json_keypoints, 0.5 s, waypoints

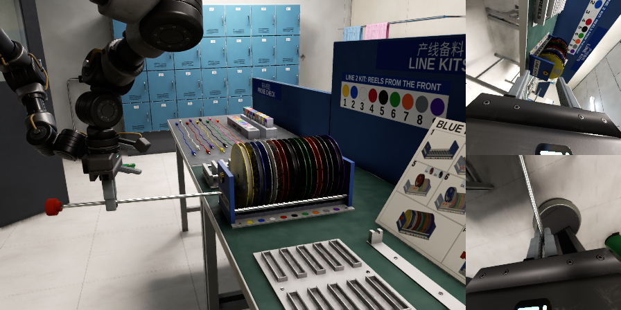R 326 -28 98, 0 -1 -100, -37 -93 1, 6. L 450 209 115, 79 -56 -23, 24 -6 97, 54. Base. Camera 210 -798 413, 46 84 -28, 87 -49 -3
{"right": {"points": [326.0, -27.1, 218.5, 330.6, -15.4, 98.4, 321.0, -40.0, 98.5]}, "left": {"points": [355.2, 276.6, 142.8, 459.2, 206.6, 151.1, 441.5, 211.3, 79.0]}, "base": [0.0, 0.0, 0.000]}

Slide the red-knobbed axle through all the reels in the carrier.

{"right": {"points": [351.0, 49.7, 217.0, 353.8, 60.2, 97.1, 348.6, 40.8, 97.0]}, "left": {"points": [343.2, 269.6, 109.7, 441.9, 201.7, 147.3, 442.1, 201.5, 72.9]}, "base": [0.1, 0.0, 0.000]}
